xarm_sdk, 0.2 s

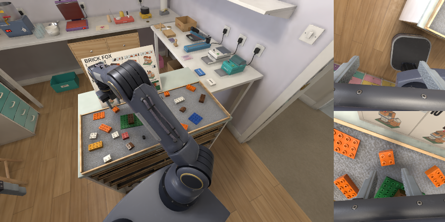R 605 -141 80, -1 0 -100, 11 -99 0, 44. L 329 291 234, 0 0 -100, 0 -100 0, 110. Base. Head -40 52. Camera 31 -48 660, 46 -40 -79, -65 -76 0
right.set_servo_cartesian([604.6, -141.2, 80.1, 179.9, 0.5, 6.1])
right.set_gripper_position(343)
left.set_servo_cartesian([329.0, 291.0, 233.7, 180.0, 0.1, 0.0])
left.set_gripper_position(850)
base.move(0.0, 0.0, 0.0)
head.move(-40.4, 52.2)

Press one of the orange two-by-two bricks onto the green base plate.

right.set_servo_cartesian([618.8, -137.5, 76.3, 179.9, -0.2, 10.6])
left.set_servo_cartesian([328.3, 291.0, 233.8, 180.0, 0.1, 0.0])
base.move(0.0, -0.1, 0.0)
